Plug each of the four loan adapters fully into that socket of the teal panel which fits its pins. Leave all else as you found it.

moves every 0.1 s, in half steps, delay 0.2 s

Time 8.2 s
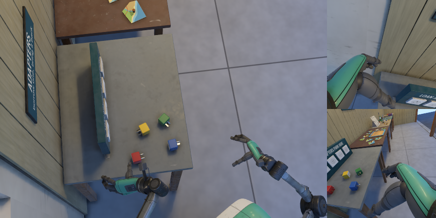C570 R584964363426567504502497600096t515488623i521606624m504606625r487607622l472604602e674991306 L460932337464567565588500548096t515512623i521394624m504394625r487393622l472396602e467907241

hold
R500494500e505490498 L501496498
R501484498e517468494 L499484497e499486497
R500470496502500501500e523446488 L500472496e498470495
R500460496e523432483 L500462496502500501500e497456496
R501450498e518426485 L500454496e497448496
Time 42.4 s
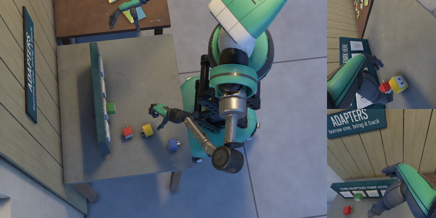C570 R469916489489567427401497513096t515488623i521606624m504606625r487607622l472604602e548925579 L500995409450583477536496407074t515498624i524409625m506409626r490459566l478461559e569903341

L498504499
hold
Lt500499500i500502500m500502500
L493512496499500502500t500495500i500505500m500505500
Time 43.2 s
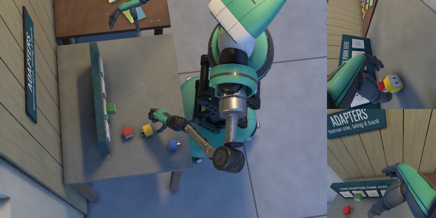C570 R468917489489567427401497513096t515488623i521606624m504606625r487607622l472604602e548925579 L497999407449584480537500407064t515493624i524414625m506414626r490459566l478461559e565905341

L475540491t500496500i500505500m500505500
L483528493t500496500i500505500m500505500
L489518496t500496500i500505500m500505500
L495508497t500496500i500505500m500506500
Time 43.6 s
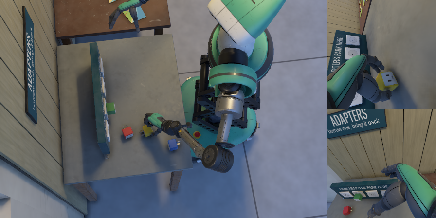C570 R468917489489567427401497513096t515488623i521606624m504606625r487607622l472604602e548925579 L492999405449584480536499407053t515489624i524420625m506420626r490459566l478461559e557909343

L498502499t500496500i500505500m500506500
L500500500t500496500i500505500m500506500
Lt500496500i500505500m500503500
Lt500501500i500502500m500500499
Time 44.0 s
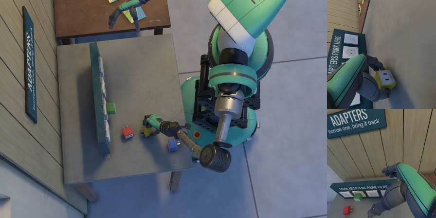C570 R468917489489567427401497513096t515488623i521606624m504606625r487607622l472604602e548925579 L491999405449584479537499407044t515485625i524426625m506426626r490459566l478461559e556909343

Lt500492499i500503499m500504498
Lt501483498i499506499m500508498r500500497l501499498
Lt502476495i499509498m500511497
Li499510498l501499497
Lt502477495i499512497m499512496r500500497l501500498
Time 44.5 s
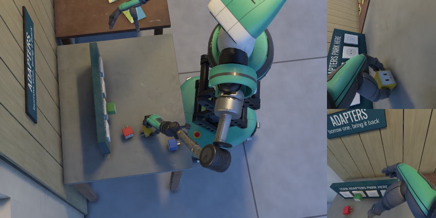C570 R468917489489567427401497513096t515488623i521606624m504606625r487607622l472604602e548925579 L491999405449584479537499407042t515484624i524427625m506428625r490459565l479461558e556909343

Ll500500498
Lr500500497l500500498
L500498500
L498480499i499511498m500512497r500499497l500499498
L494456499499502502500
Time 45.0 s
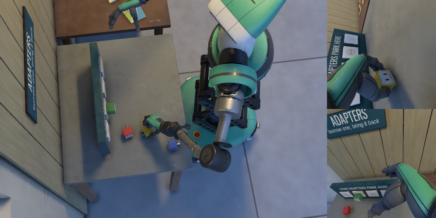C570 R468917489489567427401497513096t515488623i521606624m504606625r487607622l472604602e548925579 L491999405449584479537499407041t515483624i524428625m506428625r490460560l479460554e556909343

L483428497491508516500
L472410496480514532500r500499498l500499498
L461422492476514526500
L450446490481512505500
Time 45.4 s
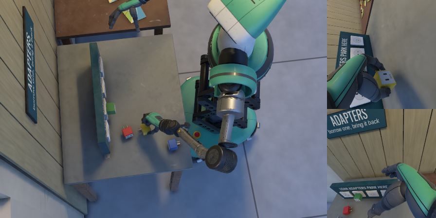C570 R468917489489567427401497513096t515488623i521606624m504606625r487607622l472604602e548925579 L487998404439576477532497405041t515483624i524428625m506428626r490458558l478459553e564905341

L443462491486510492500r500499498
L449476492493510487500
L462492495502510485500
L469502494508510486500
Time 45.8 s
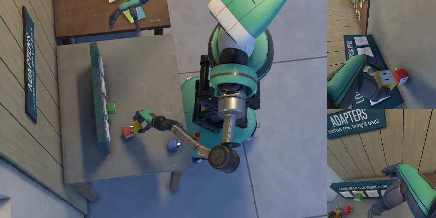C570 R468917489489567427401497513096t515488623i521606624m504606625r487607622l472604602e548925579 L476988402437574474524487404041t515483624i524428625m506428626r490457556l478458551e562904342

L472506493510510487500
L472504493512510486500
L470504492512510486500
L462508495512510491500
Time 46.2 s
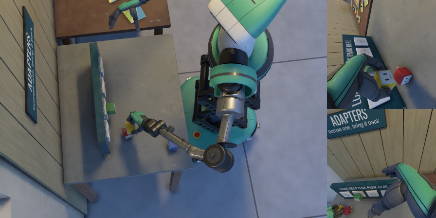C570 R468917489489567427401497513096t515488623i521606624m504606625r487607622l472604602e548925579 L470989401444581484516491402041t515483624i524428625m506428626r490457556l478458551e557905343

L455512495514510496500
L463508496512508500500
hold
hold
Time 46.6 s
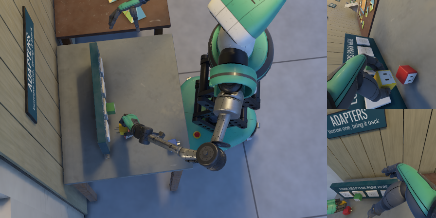C570 R468917489489567427401497513096t515488623i521606624m504606625r487607622l472604602e548925579 L461992400446584494509499400041t515483624i524428625m506428626r490457556l478458551e551908345

hold
hold
L500500500
L497500501
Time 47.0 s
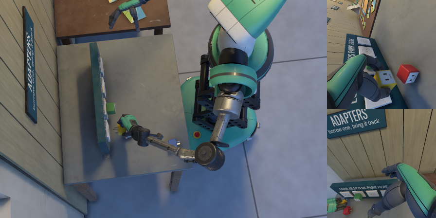C570 R468917489489567427401497513096t515488623i521606624m504606625r487607622l472604602e548925579 L461991400446584495509500400041t515483624i524428625m506428626r490457556l478458551e551908345

L494500499499498502500
L491500500
L491500500498500503500
L491500500500500504500
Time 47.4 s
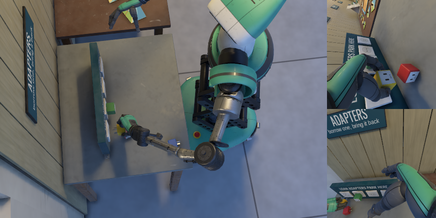C570 R468917489489567427401497513096t515488623i521606624m504606625r487607622l472604602e548925579 L460992400446584494510500401041t515483624i524428625m506428626r490457556l478458551e550908345

L489500499
L488500500499498502500
L488500500499498502500
L489500499
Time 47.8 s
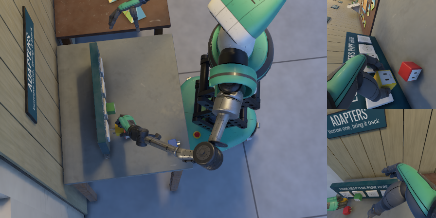C570 R468917489489567427401497513096t515488623i521606624m504606625r487607622l472604602e548925579 L458992400444583494510499401041t515483624i524428625m506428626r490457556l478458551e549908346

L489498499
L489498499
L489498499
L489500499
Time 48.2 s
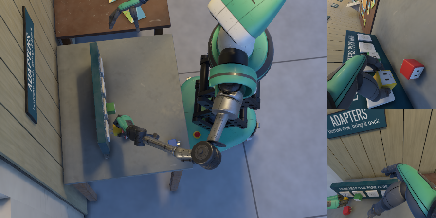C570 R468917489489567427401497513096t515488623i521606624m504606625r487607622l472604602e548925579 L455992400443582493511499401041t516483624i524428625m506428626r490457556l478458551e547909346

L492500498
Lt499477495
L497498498
hold
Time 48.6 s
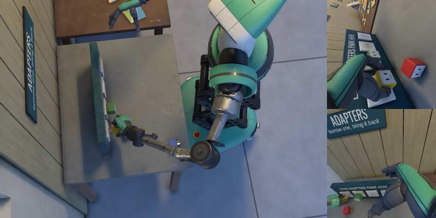C570 R468917489489567427401497513096t515488623i521606624m504606625r487607622l472604602e548925579 L454992399444582493511499401041t516483624i524427625m507428626r490457556l478458551e546909347

hold
hold
L491498500t500473493i498514496m499514495
L485498498t502459486i498521494m499521492r500500501
L481498496497502501500t503456483i497523493m499522491
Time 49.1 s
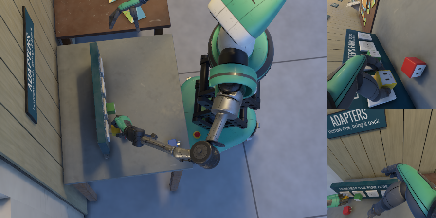C570 R468917489489567427401497513096t515488623i521606624m504606625r487607622l472604602e548925579 L453992399444582493511499401040t516483624i524428625m506428625r490457556l478458551e546909347

L476498493497504501500t503455483i497523493m499523491
L474498493495506502500t502455483r500499499
L472496489493508501500i497524493
L470498488493508501500
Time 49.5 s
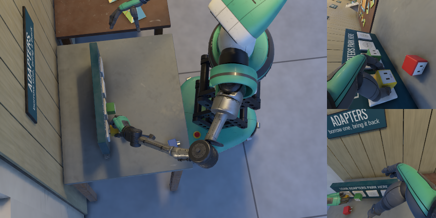C570 R469917489489567427401497513096t515488623i521606624m504606625r487607622l472604602e548925579 L451992399444583493508497400039t518482624i524427625m507428625r490457556l478458551e544910348

L467498486492506502500t502456483
L468498484
L476500486496500503500
hold
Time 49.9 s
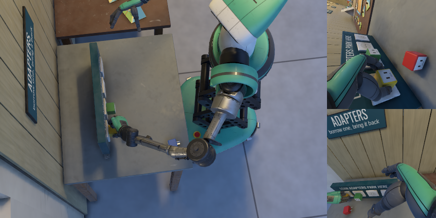C570 R469916489489567427401497513096t515488623i521606624m504606625r487607622l472604602e548925579 L449991399444583493502493400039t522481624i524426626m507428625r490457556l478458551e542911349

hold
L489500491503492504500t497463487i498522494m499520492l500500499
L497500496507490504500t496471492i499518496m499516495
L501502498507490504500t496476494i499515497m499514496
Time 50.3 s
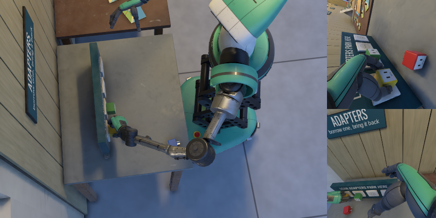C570 R469916489489567427401497513096t515488623i521606624m504606625r487607622l472604602e548925579 L449991399444583493502493400039t521481624i524426626m507428625r490457556l478458551e542910349

L505502498503492502500t498479495i498513497m499512496
Lt499481496i498511498m499511497
L503500499t501483497i499510498m499511497
Lt501484497m499510497
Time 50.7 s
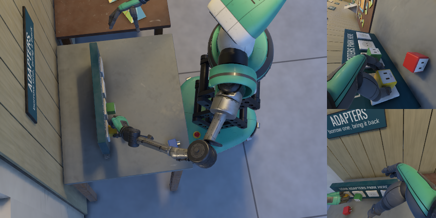C570 R468917489489567427401497513096t515488623i521606624m504606625r487607622l472604602e548925579 L450991399443582493507496400040t518482624i524427626m507427626r490456555l478458550e544910348

Lt502485497i499509498
Lt502488498i499506499m500507498
L504500497t500496500i500502500m500502500
L505500498t500501500i500499500m500499500
L507498499t500501500i500499500m500499500
L510496499t500502500i500498500m500498500
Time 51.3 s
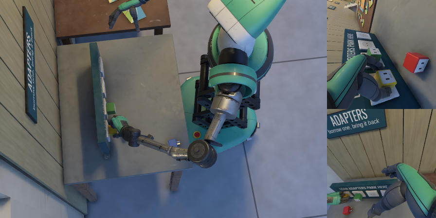C570 R468917489489567427401497513096t515488623i521606624m504606625r487607622l472604602e548925579 L450991399443582493507496400043t518484625i524426626m506427626r490456555l478458550e544910348

L524490502t500502500i500498500m500498500
L541482505t500505500i500495500m500493500r500501501l500501501
L562470507t499509500i500490500m500489499r500501502l500501503
L578464507502500497500t498512500i500486500m500486499r500502506l501502506
